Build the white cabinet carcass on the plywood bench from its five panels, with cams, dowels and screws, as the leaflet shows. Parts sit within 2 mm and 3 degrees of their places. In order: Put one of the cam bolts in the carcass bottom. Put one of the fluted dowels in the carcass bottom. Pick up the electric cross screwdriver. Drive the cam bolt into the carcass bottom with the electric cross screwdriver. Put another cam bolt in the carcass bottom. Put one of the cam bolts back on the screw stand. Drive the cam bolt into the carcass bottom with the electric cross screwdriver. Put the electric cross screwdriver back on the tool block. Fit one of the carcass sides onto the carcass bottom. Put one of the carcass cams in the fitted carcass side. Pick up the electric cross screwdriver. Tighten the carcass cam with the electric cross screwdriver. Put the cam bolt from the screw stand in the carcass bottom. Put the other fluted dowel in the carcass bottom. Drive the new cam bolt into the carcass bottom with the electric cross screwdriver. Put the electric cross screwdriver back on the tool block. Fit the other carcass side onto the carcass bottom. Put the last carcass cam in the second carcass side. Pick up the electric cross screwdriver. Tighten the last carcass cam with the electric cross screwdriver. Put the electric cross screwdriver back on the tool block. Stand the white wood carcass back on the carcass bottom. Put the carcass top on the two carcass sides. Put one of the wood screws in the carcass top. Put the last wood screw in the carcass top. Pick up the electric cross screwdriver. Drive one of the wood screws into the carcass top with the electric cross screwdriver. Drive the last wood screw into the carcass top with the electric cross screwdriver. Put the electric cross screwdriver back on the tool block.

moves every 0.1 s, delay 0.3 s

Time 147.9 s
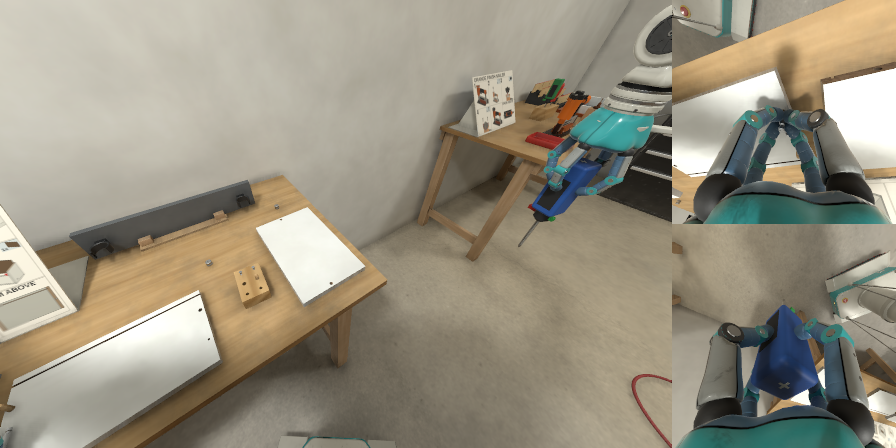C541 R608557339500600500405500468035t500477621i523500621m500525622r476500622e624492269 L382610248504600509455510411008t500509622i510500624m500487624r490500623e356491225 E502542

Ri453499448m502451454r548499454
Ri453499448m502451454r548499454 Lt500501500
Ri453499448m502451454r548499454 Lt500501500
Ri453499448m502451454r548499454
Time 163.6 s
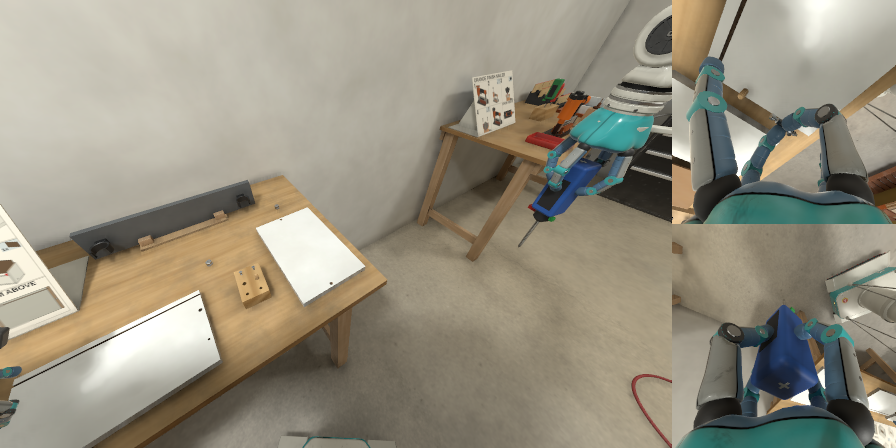C541 R608557339500600500405500468035t500477621i523500621m500525622r476500622e624492269 L384605257498600502588501547001t500507611i579500620m500493611r421500620e357498215 E502542

Ri453499448m502451454r548499454 L538505517499522499500e513519526
Ri453499448m502451454r548499454 L541504518499524499500e515519530
Ri453499448m502451454r548499454 L544503519499526500500e518518535
Ri453499448m502451454r548499454 L546502519498529500500e522516540
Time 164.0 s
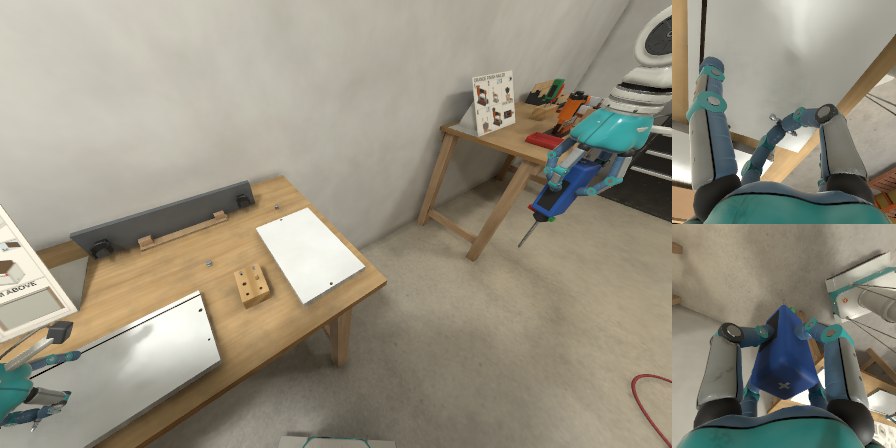C541 R608557339500600500405500468035t500477621i523500621m500525622r476500622e624492269 L397608263499600501597501525001t500507611i579500620m500493611r421500620e361505222 E502542

Ri453499448m502451454r548499454 L546499520498531500500e524512542
Ri453499448m502451454r548499454 L548497520498534500500e528509545
Ri453499448m502451454r548499454 L547495519498536500500e531504547
Ri453499448m502451454r548499454 L546493518498538501500e534499549
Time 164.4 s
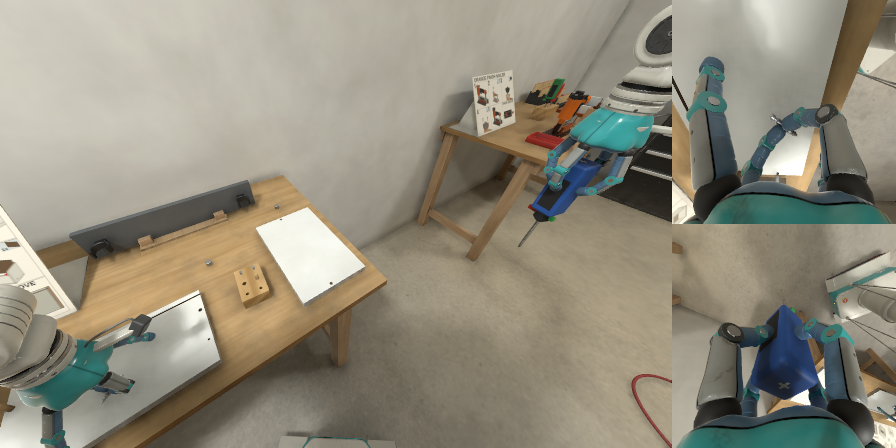C541 R608557339500600500405500468035t500477621i523500621m500525622r476500622e624492269 L415610271500600499599500485001t500507611i579500620m500493611r421500620e368513237 E502542

Ri453499448m502451454r548499454 L543492518499539501500e536494548
Ri453499448m502451454r548499454 L540490518499541501500e538488547
Ri453499448m502451454r548499454 L536489518499543501500e539483545
Ri453499448m502451454r548499454 L532488518499544502500e541478542
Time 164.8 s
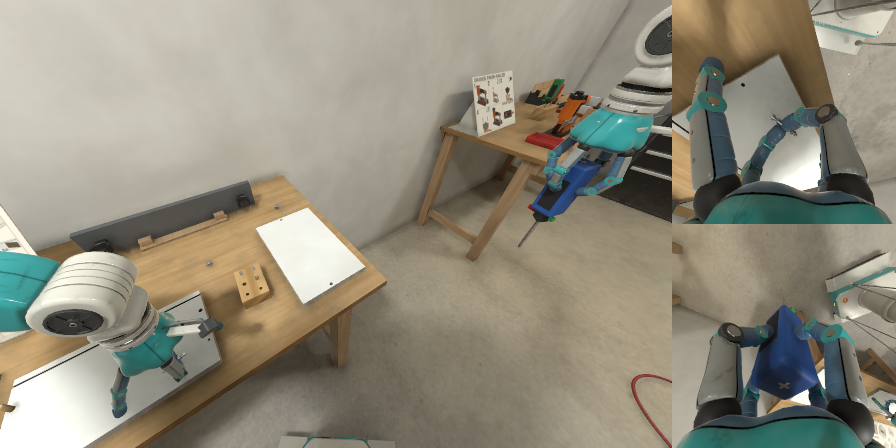C541 R608557339500600500405500468035t500477621i523500621m500525622r476500622e624492269 L436609280498600497577500436001t500507611i579500620m500493611r421500620e381515258 E502542

Ri453499448m502451454r548499454 L526486519499544502500e540474537
Ri453499448m502451454r548499454 L520485521499543502500e537471532
Ri453499448m502451454r548499454 L514485522500541502500e532470526
Ri453499448m502451454r548499454 L509485522500538502500e527470521
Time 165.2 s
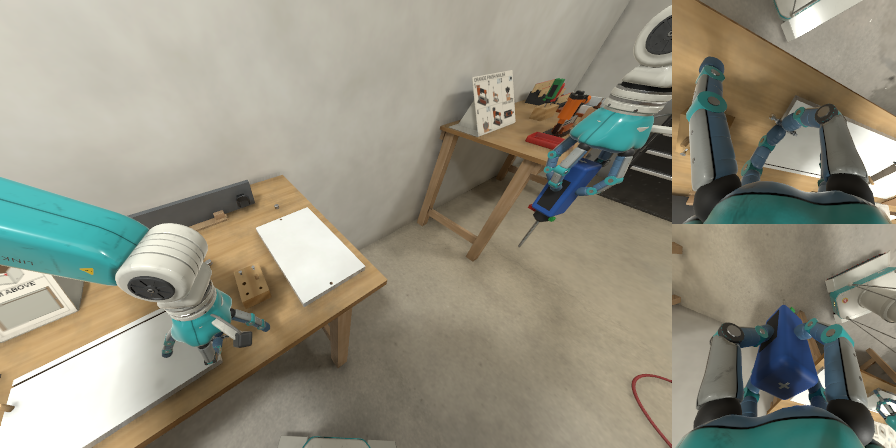C541 R608557339500600500405500468035t500477621i523500621m500525622r476500622e624492269 L452605288494600499522500403001t500507611i579500620m500493611r421500620e398507278 E502542

Ri453499448m502451454r548499454 L505485522500534501500e521471516
Ri453499448m502451454r548499454 L502485521501530501500e517474512
Ri453499448m502451454r548499454 L500485521501526501500e515474510
Ri453499448m502451454r548499454 L498486519501522501500e510479507
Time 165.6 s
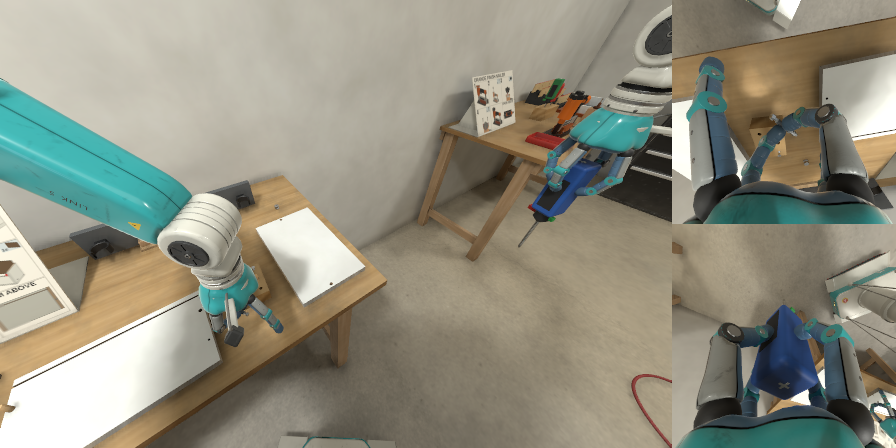C541 R608557339500600500405500468035t500477621i523500621m500525622r476500622e624492269 L459599298491600503461500408001t500507611i579500620m500493611r421500620e412494290 E502542

Ri453499448m502451454r548499454 L498487517501519501500e507482505
Ri453499448m502451454r548499454 L497488514500515501500e507484504
Ri453499448m502451454r548499454 L498489512500512501500e506487503
Ri453499448m502451454r548499454 L498491510501509500500e504490502
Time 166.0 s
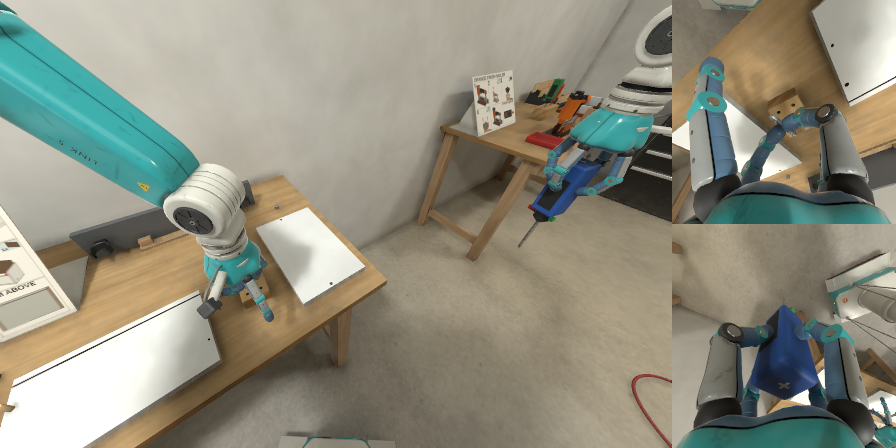C541 R608557339500600500405500468035t500477621i523500621m500525622r476500622e624492269 L459593307492599508428500430001t500507611i579500620m500493611r421500620e418483294 E502542

Ri453499448m502451454r548499453 L499494506501506500500
Ri453499448m502451454r548499453 L499495503500504500500
Ri453499448m502451454r548499454 L499497500500502500500
Ri453499448m502451454r548499454
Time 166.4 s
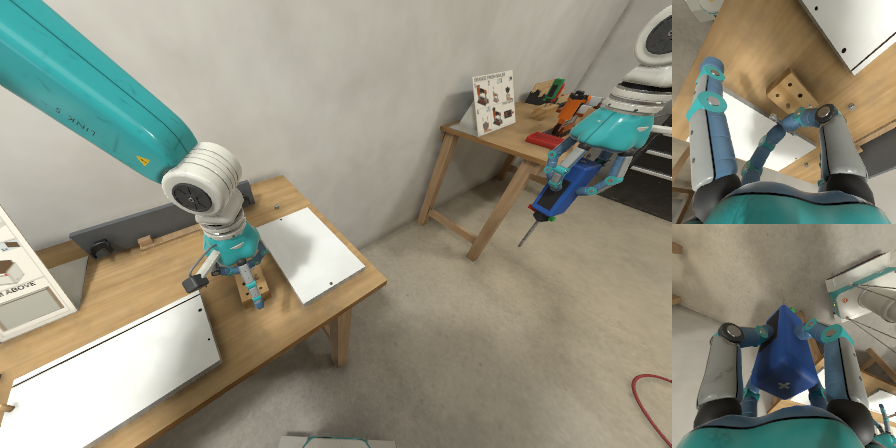C541 R608557339500600500405500468035t500477621i523500621m500525622r476500622e624492269 L458589313493599510416499446001t500507611i579500620m500493611r421500620e420477296 E502542

Ri453499448m502451454r548499454 L500499499
Ri453499448m502451454r548499453
Ri453499448m502451454r548499453
Ri453499448m502451454r548499453
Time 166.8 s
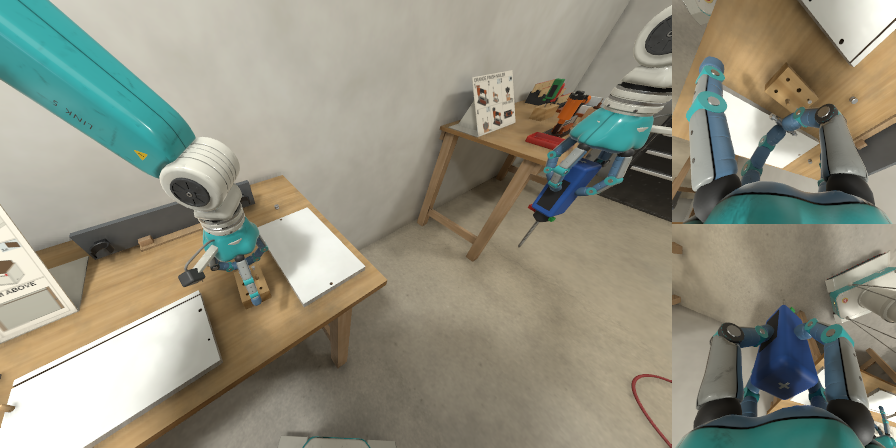C541 R608557339500600500405500468035t500477621i523500621m500525622r476500622e624492269 L458588314493599511414500449001t500507611i579500620m500493611r421500620e420476296 E502542

Ri453499448m502451454r548499454 L500498498
Ri453499448m502451454r548499454
Ri453499448m502451454r548499453 L500498498
Ri453499448m502451454r548499453
Ri453499448m502451454r548499453
Ri453499448m502451454r548499453
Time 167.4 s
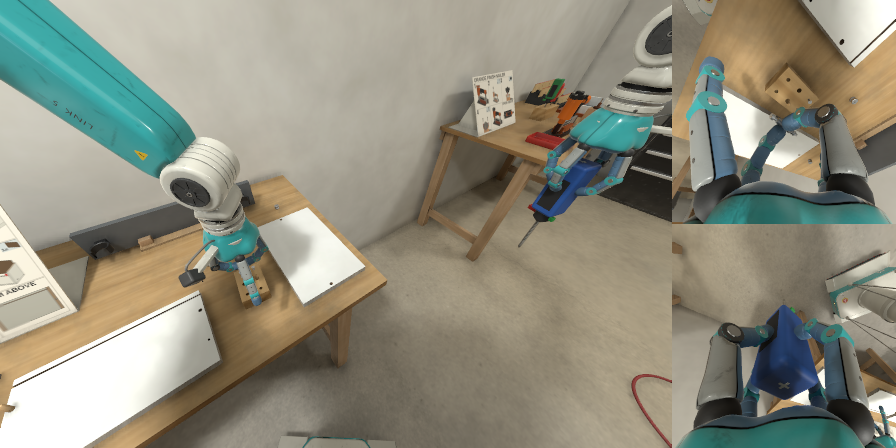C541 R608557339500600500405500468035t500477621i523500621m500525622r476500622e624492269 L458588314493599511414500449001t500507611i579500620m500493611r421500620e420476296 E502542

Ri453499448m502451454r548499453 L500500499
Ri453499448m502451454r548499453 L499505499
Ri453499448m502451454r548499453 L499511499
Ri453499448m502451454r548499453 L500519499
Ri453499448m502451454r548499453 L500525500
Ri453499448m502451454r548499453 L500527499
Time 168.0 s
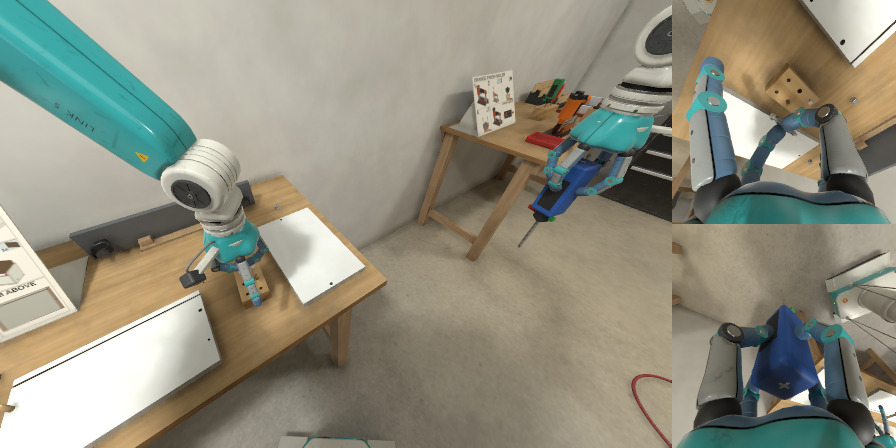C541 R608557339500600500405500468035t500477621i523500621m500525622r476500622e624492269 L458590314493599511414500449001t500507611i579500620m500493611r421500620e421477296 E502542

Ri453499448m502451454r548499453 L499524499
Ri453499448m502451454r548499453 L499518499
Ri453499448m502451454r548499453 L500510499t500496497m500504498
Ri453499448m502451454r548499453 L500503499
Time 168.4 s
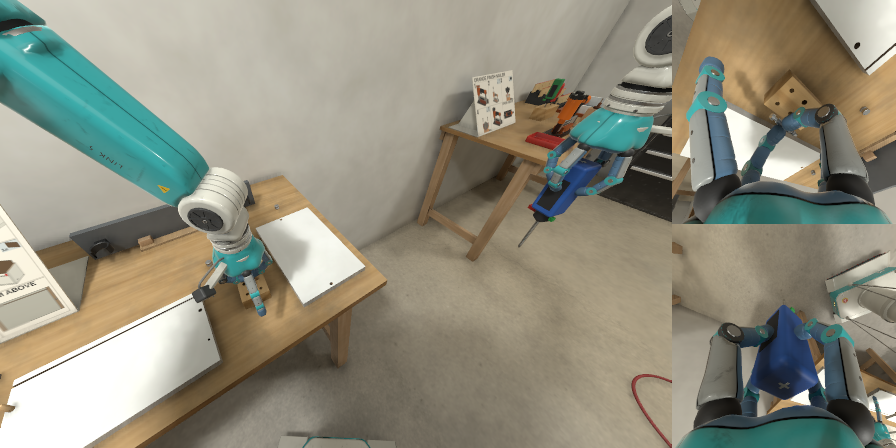C541 R608557339500600500405500468035t500477621i523500621m500525622r476500622e624492269 L458600314493599511414499449001t500507611i579500620m500493611r421500620e423487294 E502542

Ri453499448m502451454r548499453
Ri453499448m502451454r548499453
Ri453499448m502451454r548499453
Ri453499448m502451454r548499453
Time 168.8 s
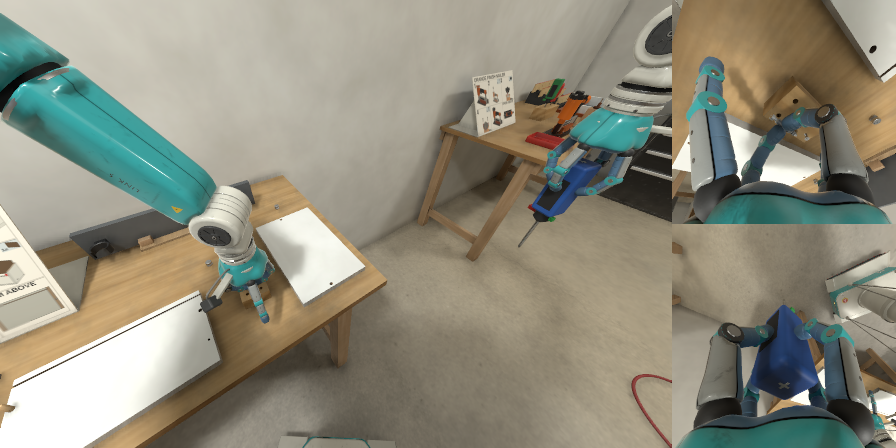C541 R608557339500600500405500468035t500477621i523500621m500525622r476500622e624492269 L458606314493599511414500449001t500507611i579500620m500493611r421500620e424492293 E502542

Ri453499448m502451454r548499453
Ri453499448m502451454r548499453 L500500499500501500500
Ri453499448m502451454r548499453 L500503498500502500500
Ri453499448m502451454r548499453 L500506497500503500500
Ri453499448m502451454r548499453 L500508497
